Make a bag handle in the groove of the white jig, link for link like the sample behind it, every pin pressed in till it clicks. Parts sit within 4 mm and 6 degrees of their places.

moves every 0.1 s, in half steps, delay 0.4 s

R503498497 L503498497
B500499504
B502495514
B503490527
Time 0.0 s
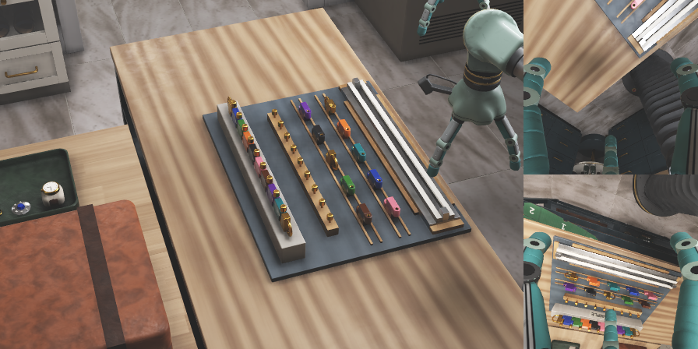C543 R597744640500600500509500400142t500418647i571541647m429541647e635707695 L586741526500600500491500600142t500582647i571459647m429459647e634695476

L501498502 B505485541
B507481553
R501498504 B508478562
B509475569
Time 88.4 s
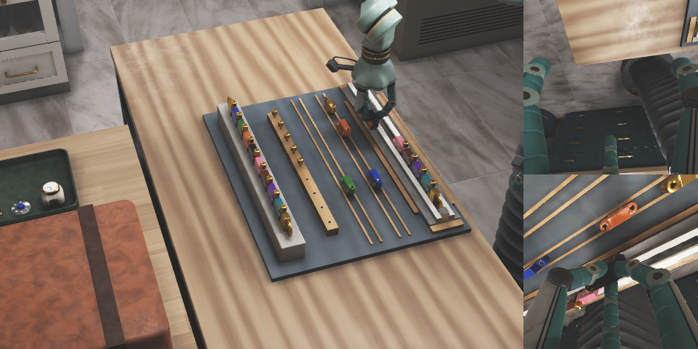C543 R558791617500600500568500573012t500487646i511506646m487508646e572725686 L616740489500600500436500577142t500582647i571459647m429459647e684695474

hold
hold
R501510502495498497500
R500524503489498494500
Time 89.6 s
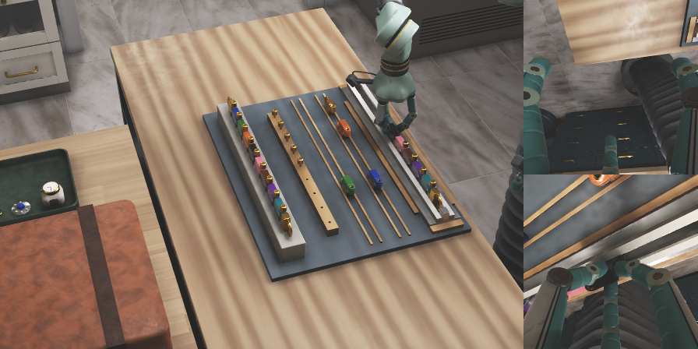C543 R568799616503600494567502575012t500487646i511506646m486508646e573728688 L616740489500600500436500577142t500582647i571459647m429459647e684695474

Ri503502500
hold
Ri503502501m501500500
R503494500t500499499i504502501m501500499
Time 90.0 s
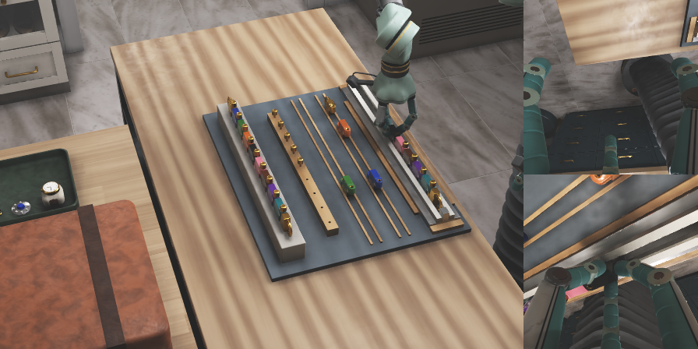C543 R568800615503600495566502575015t500484647i512507646m485509647e573728688 L616740489500600500436500577142t500582647i571459647m429459647e684695474

R503476500
R503452500t500501500m501499500
R500428497501500502500t500500501
R492416494i500500501m500499501
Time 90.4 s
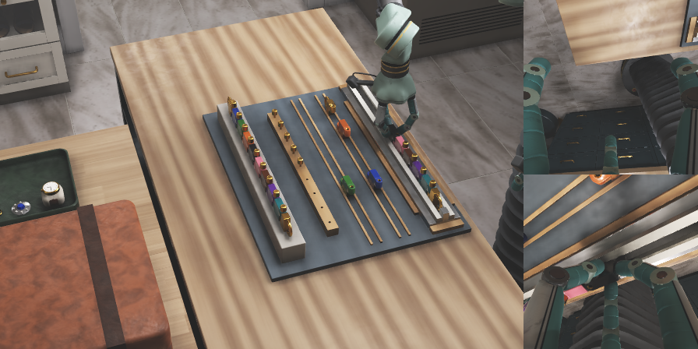C543 R568800615503600495567502575019t500483647i513508645m483510647e573728688 L616741489500600500436500577142t500582647i571459647m429459647e684695474

R465428480503500503500t500499500
R433452465
R407484454504502502500
R397506449e459492422
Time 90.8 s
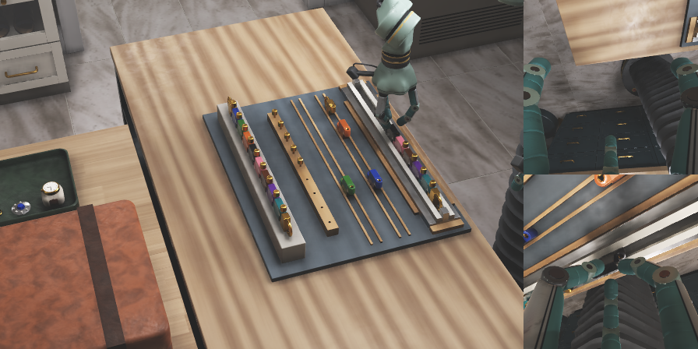C543 R568792615503600495567502575021t500482647i516509646m484509646e573727688 L616741489500600500436500577142t500582647i571459647m429459647e684695474

R396520447504500502500e460494421
R395522448503500503500
R397524449503500503500
R397524449503500503500
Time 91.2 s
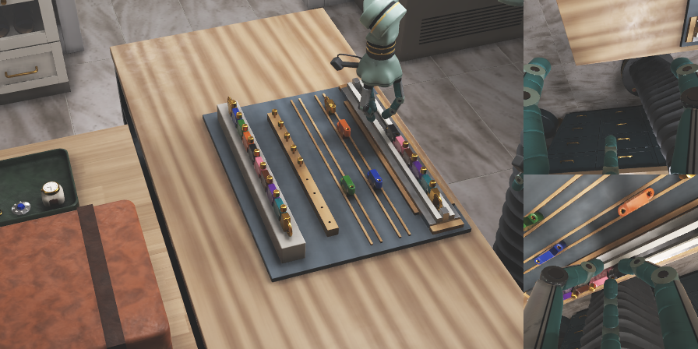C543 R556785610502600496567501574021t500482647i516509647m484509647e570724682 L616740489500600500436500577142t500582647i571459647m429459647e684695474

R399522450503500503500
R404520453504502505500
R422516462
R444512472
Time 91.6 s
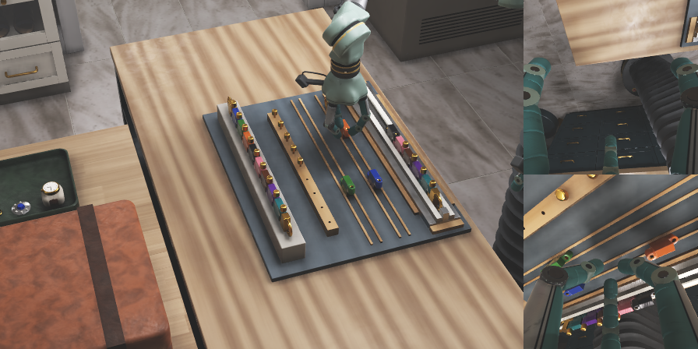C543 R537789601502600498567500574021t500482647i516509647m484509647e563724669 L616741489500600500436500577142t500582647i571459647m429459647e684695474

R470504484
hold
R499496498
hold
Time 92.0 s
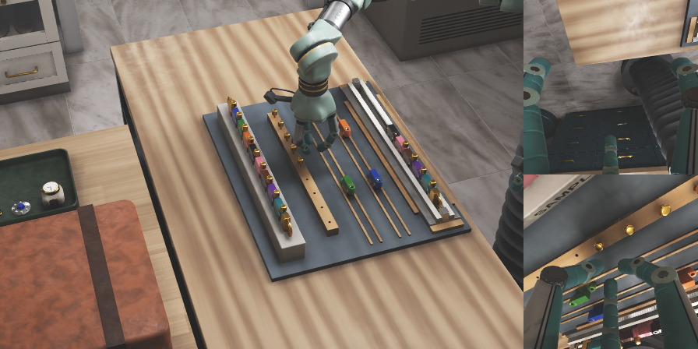C543 R521793593501600500568499574021t500482647i516509647m484509647e559725654 L616741489500600500436500577142t500582647i571459647m429459647e684695474

hold
hold
R496508498
R492520497
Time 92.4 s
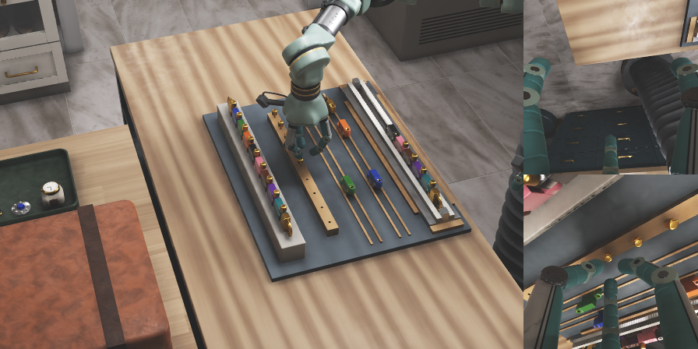C543 R518794592500600500568500574021t500482647i516509647m484509647e558726650 L616740489500600500436500577142t500582647i571459647m429459647e684695474

R490530498
R495532497
R499524498
R503514500
hold
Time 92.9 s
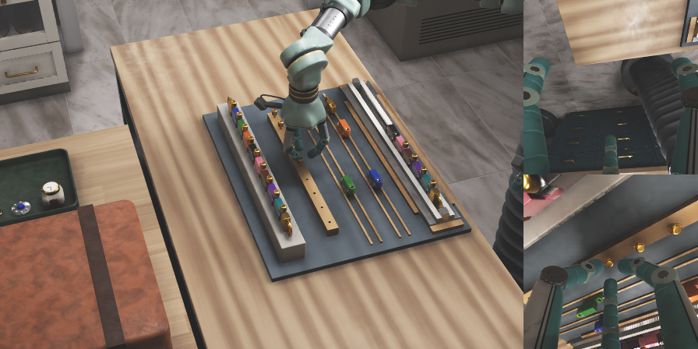C543 R517796591500600500568500574021t500482647i516509647m484509647e558726649 L616741489500600500436500577142t500582647i571459647m429459647e684695474

hold
R503496500
Rt500504500i496498500m504498500
Rt500505500i495497500m505497500
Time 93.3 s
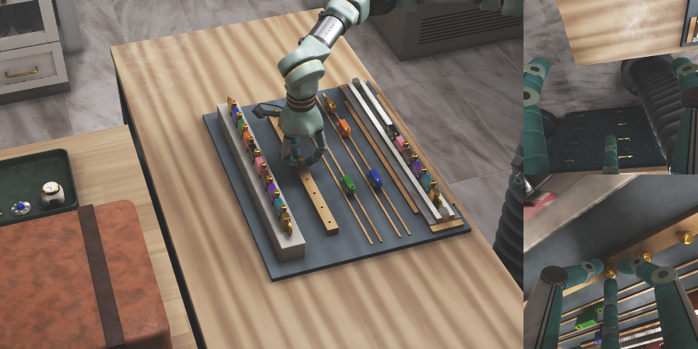C543 R516801591500600500568500574021t500482647i516509647m484509647e558729647 L616741489500600500436500577142t500582647i571459647m429459647e684695474

Rt500505500i495497500m505497500
Rt500505500i495497500m505497500
Rt500505500i495497500m505497500
Rt500502499i496498498m504498498
Rt500506496i491495494m509495494
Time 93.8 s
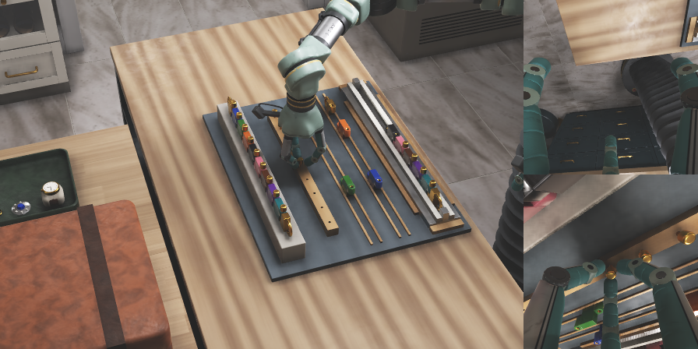C543 R516801591500600500568500574015t500485647i514508647m487508647e558729647 L616740489500600500436500577142t500582647i571459647m429459647e684695474

Rt500510494i486492490m514492490
R503494500i486492491m514492491
R503482500t500510495
R503464500
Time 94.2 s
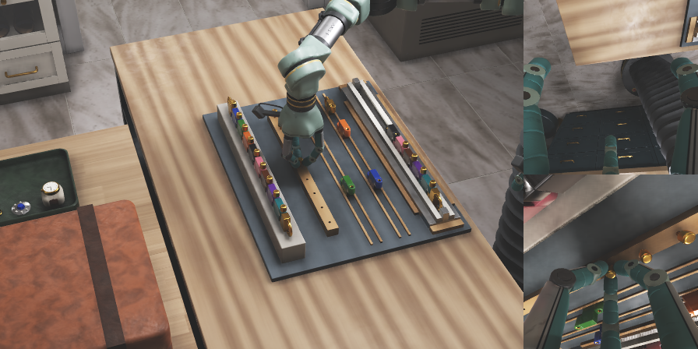C543 R516801591500600500568500574009t500487648i511506648m489506648e558729647 L616740489500600500436500577142t500582647i571459647m429459647e684695474

R503448500
R510440502
R536448511
R568462520
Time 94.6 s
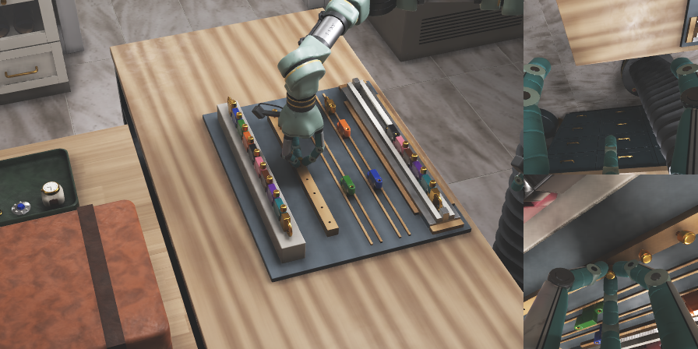C543 R516800591500600500568500574007t500488646i510506646m490505647e558729647 L616741489500600500436500577142t500582647i571459647m429459647e684695474

R598474531
R615476535
R623478539
R626478539
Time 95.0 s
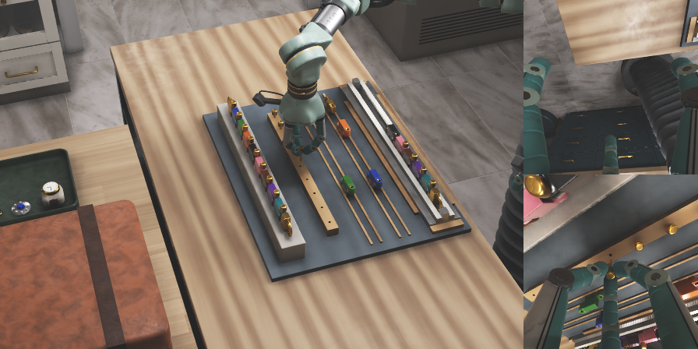C543 R517792591500600500568500574007t500488646i510506646m490505647e558724649 L616741489500600500436500577142t500582647i571459647m429459647e684695474

R626480539
R625480537
R623482539
R616486537
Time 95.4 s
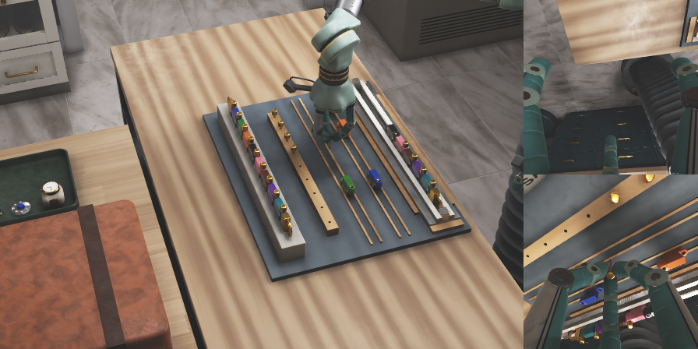C543 R535788597499600500568500574007t500488646i510506646m490505647e561723663 L616740489500600500436500577142t500582647i571459647m429459647e684695474

R597492530
R575498522
R545498512
R521498506
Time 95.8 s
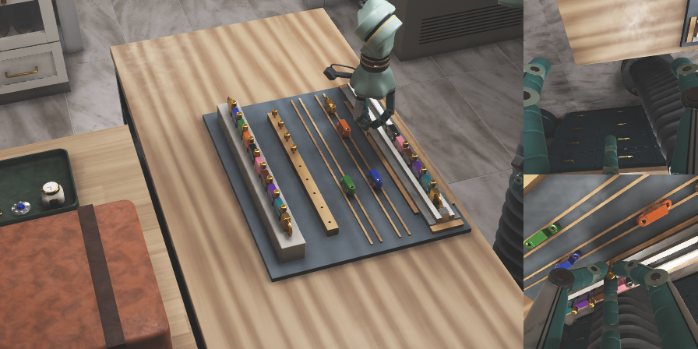C543 R556785604499600500568500574007t500488646i510506646m490505647e565723674 L616741489500600500436500577142t500582647i571459647m429459647e684695474

hold
hold
hold
R503510500t500512493i485491490m516491490
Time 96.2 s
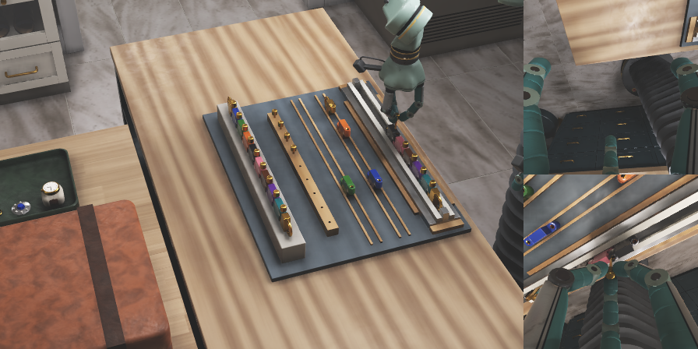C543 R570785608499600500568500574007t500488646i510506646m490505647e568723678 L616740489500600500436500577142t500582647i571459647m429459647e684695474

R503524500t500517490i479487485m522487484
R504534502t500518489i478487484m523487483
R503534500
R503532500
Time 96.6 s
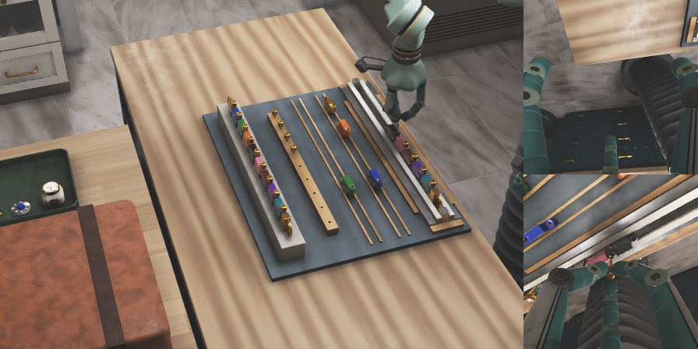C543 R570785608500600500568500574007t500488646i510506646m490505647e568723679 L616741489500600500436500577142t500582647i571459647m429459647e684695474

R503526500
R504516502
Rt500513493i483490488m517489488
Rt500504498i494496497m506496497
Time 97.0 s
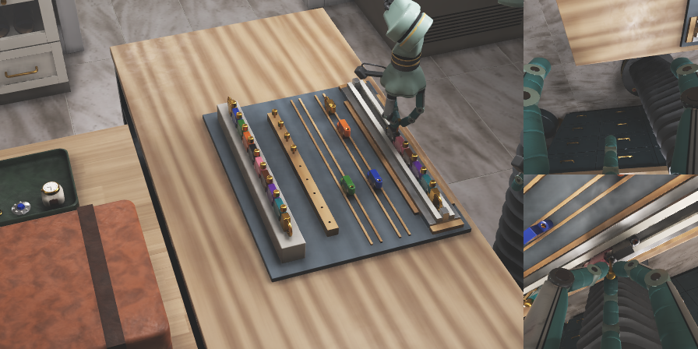C543 R570790608500600500568500574006t500489646i510506646m491506646e568725678 L616741489500600500436500577142t500582647i571459647m429459647e684695474

R503500500t500499500i501500500m499500500
Rt500498500i502501500m498501500
Rt500497500i503502500m498502500
Rt500497500m497502500
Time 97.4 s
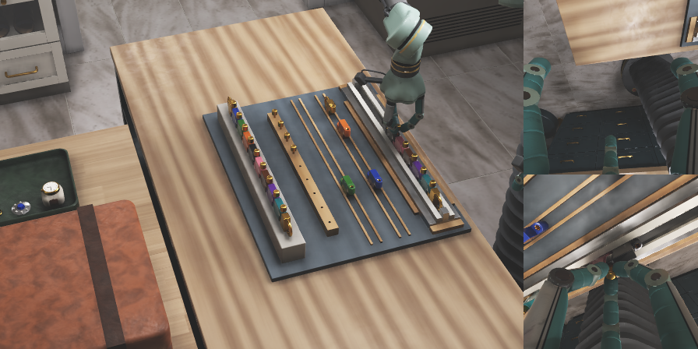C543 R570793608500600500568500574006t500489645i510506646m491506646e568727678 L616740489500600500436500577142t500582647i571459647m429459647e684695474

Ri502501500
Ri502501500m497501500
R503494500t500499500i502501500m498501500
R503476500
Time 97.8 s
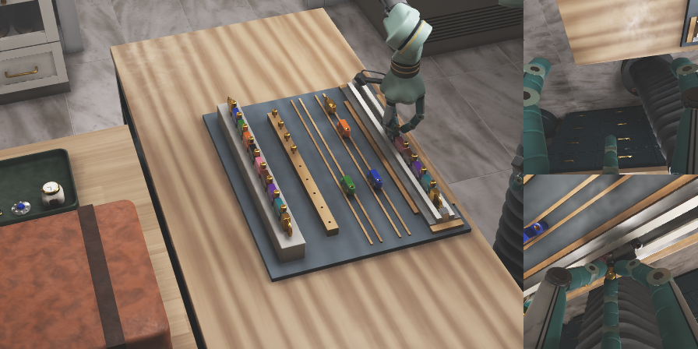C543 R570793608500600500568500574012t500486646i512507646m488507646e568727678 L616741489500600500436500577142t500582647i571459647m429459647e684695474

R503460500t500503501i497498500m504498500
R503462500i496498500
Rt500504500i496498500
Rt500505500i496498500m504497500
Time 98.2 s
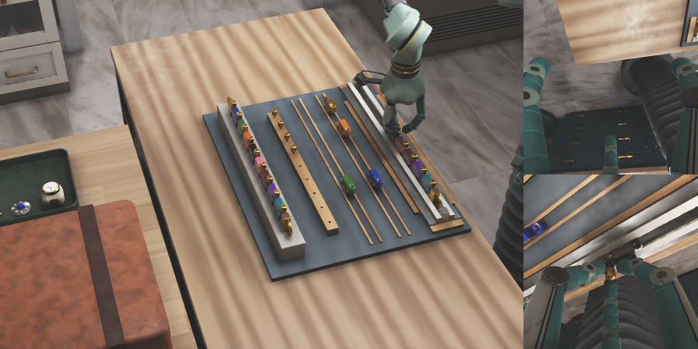C543 R570793609500600500568500574018t500484646i515508646m485509646e568727678 L616741489500600500436500577142t500582647i571459647m429459647e684695474

Rt500505500i496498500m504497500
Rt500505500i496498500m504497500
Rt500505500i496497500m505498500
Rt500505500i496497500m505498500
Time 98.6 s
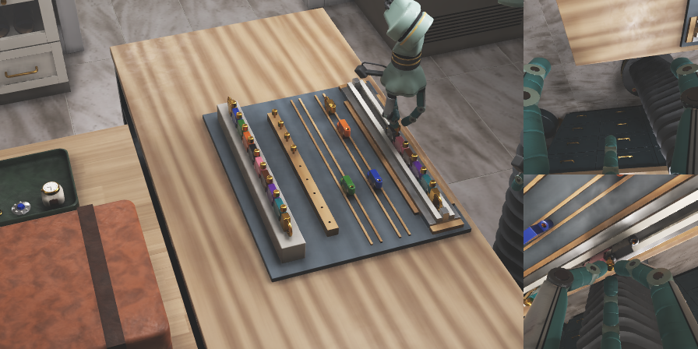C543 R570788609500600500568500574010t500487647i511507647m489507647e568725679 L616740489500600500436500577142t500582647i571459647m429459647e684695474

R504500499t500502499i497498499m503498499
R503514500t500505497i494496496m507496496
R503528500t500506497i493496496e496508495
R503538500e496508495
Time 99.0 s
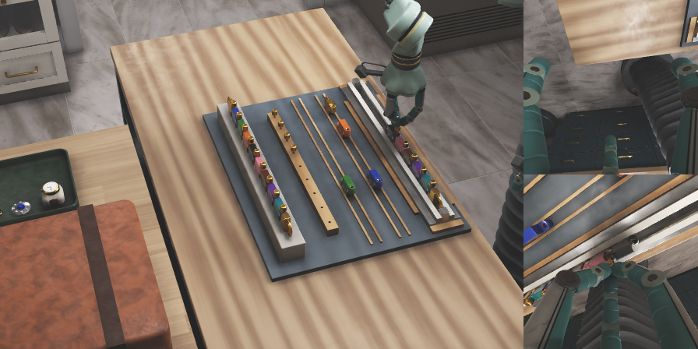C543 R570788609500600500568500574001t500493647i508505647m493504647e568725679 L616741489500600500436500577142t500582647i571459647m429459647e684695474

R503542500500500500500t500508497i491495495m509494495
R503538503
hold
hold
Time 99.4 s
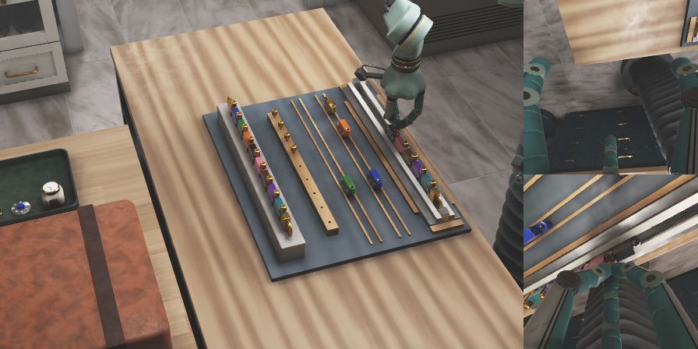C543 R570790608500600500567500574000t500494647i507504647m494504647e568726679 L616740489500600500436500577142t500582647i571459647m429459647e684695474

hold
R503476503
R498442507t500506497
R472448519t500501498i497497497m504497497
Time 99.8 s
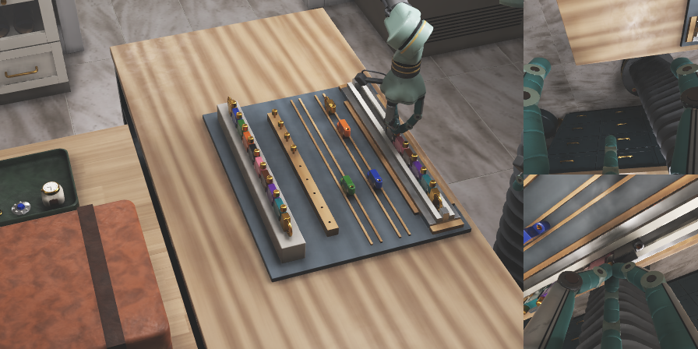C543 R570793608499600499567501574000t500495647i507505647m494505647e567726678 L617740489500600500436500577142t500582647i571459647m429459647e684695474

R445482537t500491499i506503499m494503498
R424520550t500485499i512506499m488506499
R415536555i511507500m488507500
R415538555i508505501
R420536551
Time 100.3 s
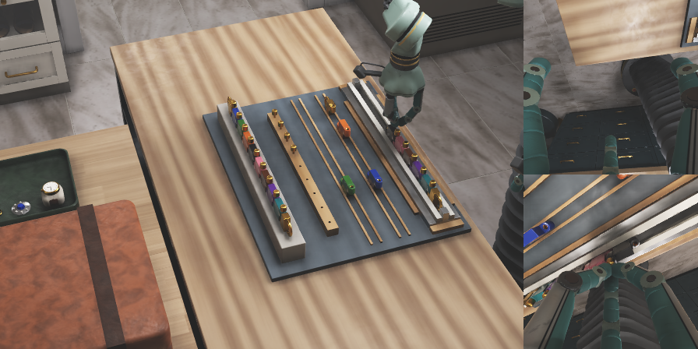C543 R569787609500600500567500574000t500493647i507504647m494504647e568724679 L616741489500600500436500577142t500582647i571459647m429459647e684695474

R435526541
R454516529
R475506517
R491500508
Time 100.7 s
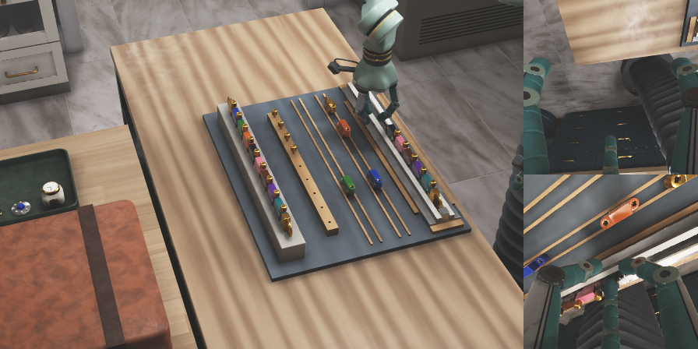C543 R555792618500600500568500574025t500479646i517510646m483510646e572726686 L616740489500600500436500577142t500582647i571459647m429459647e684695474

hold
hold
hold
R491506502
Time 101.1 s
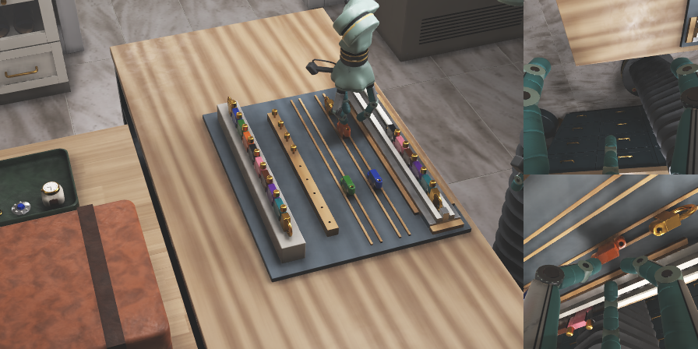C543 R545796624500600500567500574028t500479646i519511646m481511646e573727688 L616741489500600500436500577142t500582647i571459647m429459647e684695474

R483518504
R483528504500502500500
R490530504
R497524503
R501516502
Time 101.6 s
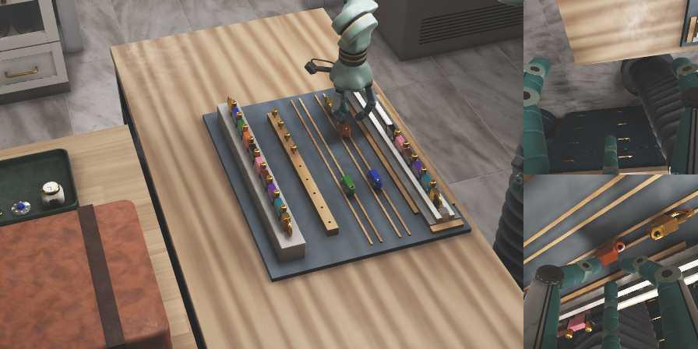C543 R544797624500600500568500574028t500479646i519511646m481511646e573727688 L616740489500600500436500577142t500582647i571459647m429459647e684695474

hold
R504500499
hold
Rt500503500i497498500m503498500
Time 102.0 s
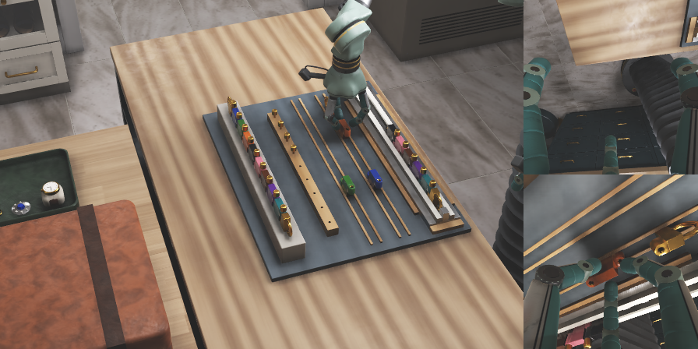C543 R541802625500600500568500573028t500479646i519511646m481511646e572728687 L616741489500600500436500577142t500582647i571459647m429459647e684695474

Rt500504500i496497500m504497500
Ri496497500
Rt500504501i496497500m504497500
Rt500504501i496498500m504498500
Rt500504500i495498500m504498500
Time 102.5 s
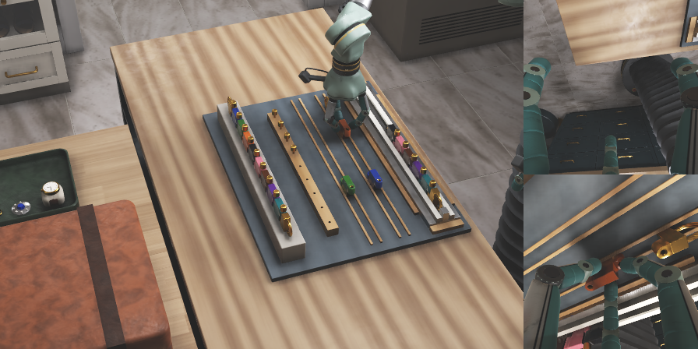C543 R541803625500600500568500573026t500479646i518511647m482511647e572729687 L616740489500600500436500577142t500582647i571459647m429459647e684695474

Rt500500499i495498500m500500499
Rt500503498i497498498m504498498
Rt500507497i493496496m509495496
Rt500509497i493496495m510494495
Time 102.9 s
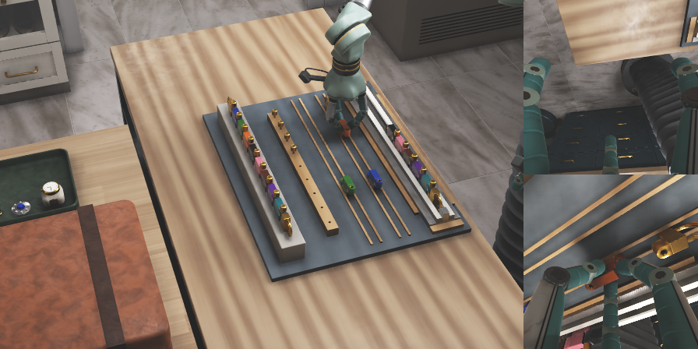C543 R541803625500600500568500573016t500484647i513507647m486508647e572729687 L616740489500600500436500577142t500582647i571459647m429459647e684695474

R503494500m509494495
R503480500i493496496m509493495
R507464499
R533456501i492495496
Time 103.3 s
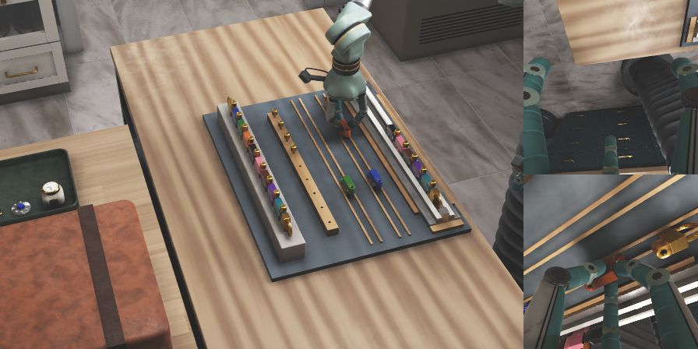C543 R541803625500600500568500573013t500485646i511506646m487508647e572729687 L616741489500600500436500577142t500582647i571459647m429459647e684695474

R562456504
R594462508500498500500t500508496m509492494
R609466509i492495495m510492494
R600476509
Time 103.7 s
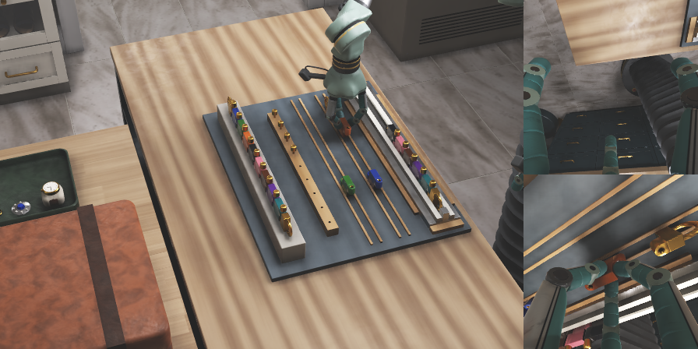C543 R541801625500600500568500573012t500486647i511506646m488508646e573728687 L616741489500600500436500577142t500582647i571459647m429459647e684695474

R579486506t500509495i491494494m511491493
R548496503t500510495i490494494m512491493
hold
hold
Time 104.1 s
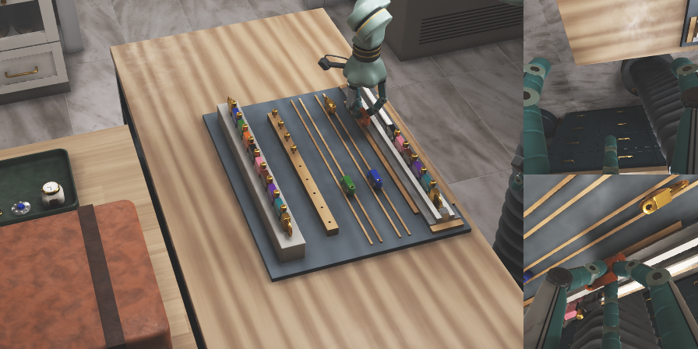C543 R554794626500600500568500574011t500486647i511506646m487508646e576727692 L616740489500600500436500577142t500582647i571459647m429459647e684695474

hold
hold
hold
R503510500494502500500
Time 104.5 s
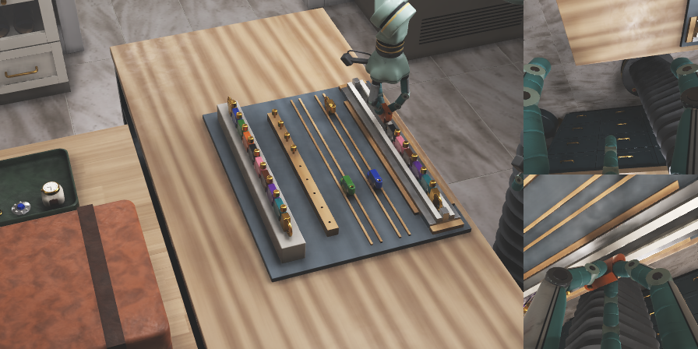C543 R564793627500600500568500574011t500486646i510506646m487508646e579727695 L616740489500600500436500577142t500582647i571459647m429459647e684695474

R503522500489504499500
R504530499489504499500
R506528498i491495495m511490493
R505520496
R505512496t500507497i493496496m509492495
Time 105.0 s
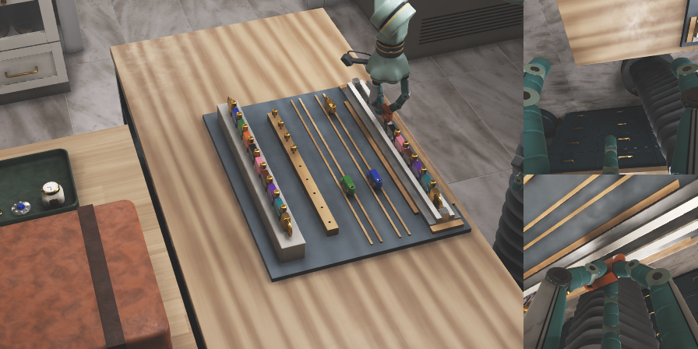C543 R564794627500600499568500574011t500486646i510506646m487508646e579727696 L616741489500600500436500577142t500582647i571459647m429459647e684695474

R503504497t500503499i498499499m503497499
Rt500499500i501500500m500501500
Rt500498500i502501500m498501500
Rt500497500i503501500m497501500
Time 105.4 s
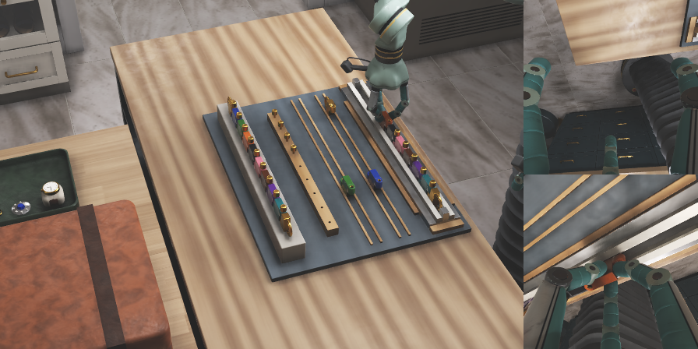C543 R565799626501600494569504572011t500486646i510506646m487507646e580728697 L616740489500600500436500577142t500582647i571459647m429459647e684695474

Ri502501500
Rm498501500
Ri502501500
R503494500t500499500i503502500
R503476500i502502500
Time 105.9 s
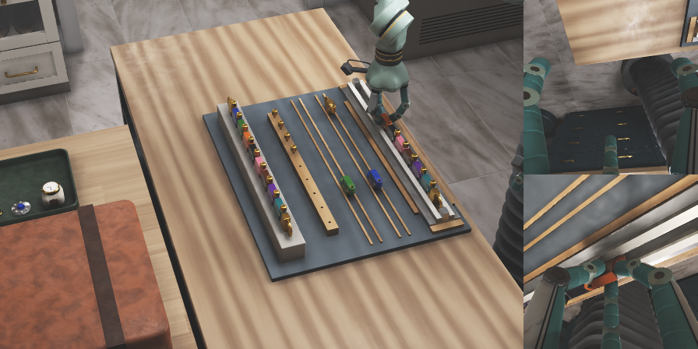C543 R565800626501600494569504572016t500483647i512507646m485509647e580728697 L616740489500600500436500577142t500582647i571459647m429459647e684695474

R502452499t500500499i500501501m501500500
R492426494t500500499i500500501
R477414486503500500500t500500501
R443432470t500500501i501500500m500499500e465480456 Le496502501
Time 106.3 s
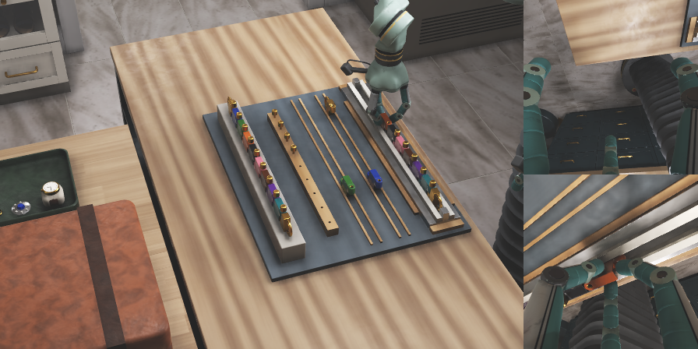C543 R565800626501600494569504572020t500482647i515508646m484510647e580728697 L616741489500600500436500577142t500582647i571459647m429459647e684695474

R411464455504498502500m499500500
R386494445504498502500
R378510442506498500500
R377516440
